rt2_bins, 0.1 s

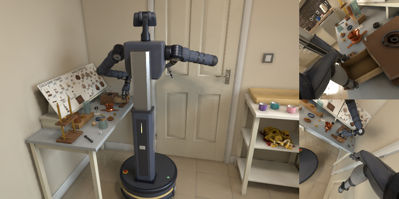R 359 -111 1047, 0 0 -100, 18 98 0, 96, tips 15 -12 123, 21 106 124, 4 106 125, -13 107 122, -28 104 102. L 335 300 829, -3 2 -100, 100 1 -3, 80, tips 15 1 125, 24 -96 127, 5 -91 126, -10 -43 56, -22 -42 51. Base. Camera -1487 -365 1541, 91 20 -36, 21 -98 -3

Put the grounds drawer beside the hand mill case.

0 128 128 128 128 128 128 0 128 128 128 128 128 128 128 128 128 128 128 128 128 128 128 127 129 127 131 128 126 83 128 128 128 128 128 128 128 128 128 128 128 128 128 128 128 128 128 128
